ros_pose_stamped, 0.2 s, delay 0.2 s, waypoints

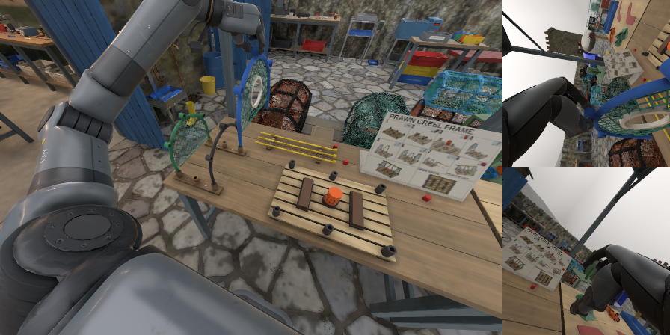R 421 -528 332, 65 -15 -74, 73 -15 67, 52, tips 16 0 124, 28 92 125, 6 44 75, -13 40 66. L 669 264 529, 72 -5 -69, -21 94 -28, 1, tips 16 -32 123, 24 -54 124, 6 -45 63, -14 -43 56. Base. Camera 122 33 659, 61 28 -74, 42 -91 0
right_pose: {position: {x: 0.4214, y: -0.5282, z: 0.3317}, orientation: {x: 0.724, y: 0.590, z: 0.220, w: 0.281}}
right_gripper: {position: 0.0516}
right_thumb: {thumb_x: 0.0164, thumb_y: -0.0002, thumb_z: 0.1238}
right_index: {index_x: 0.0277, index_y: 0.0919, index_z: 0.1250}
right_middle: {middle_x: 0.0056, middle_y: 0.0440, middle_z: 0.0749}
right_ring: {ring_x: -0.0131, ring_y: 0.0399, ring_z: 0.0664}
left_pose: {position: {x: 0.6687, y: 0.2641, z: 0.5293}, orientation: {x: -0.152, y: 0.908, z: -0.093, w: 0.380}}
left_gripper: {position: 0.0014}
left_thumb: {thumb_x: 0.0155, thumb_y: -0.0320, thumb_z: 0.1229}
left_index: {index_x: 0.0242, index_y: -0.0545, index_z: 0.1241}
left_middle: {middle_x: 0.0056, middle_y: -0.0453, middle_z: 0.0631}
left_ring: {ring_x: -0.0136, ring_y: -0.0433, ring_z: 0.0561}
base: {forward: 0.0000, left: 0.0000, turn_left: 0.000}

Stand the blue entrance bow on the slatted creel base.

right_pose: {position: {x: 0.4210, y: -0.5282, z: 0.3317}, orientation: {x: 0.724, y: 0.590, z: 0.221, w: 0.281}}
right_gripper: {position: 0.0517}
right_thumb: {thumb_x: 0.0166, thumb_y: 0.0002, thumb_z: 0.1238}
right_index: {index_x: 0.0276, index_y: 0.0921, index_z: 0.1250}
right_middle: {middle_x: 0.0056, middle_y: 0.0440, middle_z: 0.0750}
right_ring: {ring_x: -0.0131, ring_y: 0.0399, ring_z: 0.0665}
left_pose: {position: {x: 0.6577, y: 0.2138, z: 0.5152}, orientation: {x: -0.152, y: 0.912, z: -0.094, w: 0.370}}
left_gripper: {position: 0.0000}
left_thumb: {thumb_x: 0.0199, thumb_y: -0.0503, thumb_z: 0.1171}
left_index: {index_x: 0.0232, index_y: -0.0377, index_z: 0.1163}
left_middle: {middle_x: 0.0056, middle_y: -0.0453, middle_z: 0.0630}
left_ring: {ring_x: -0.0134, ring_y: -0.0433, ring_z: 0.0562}
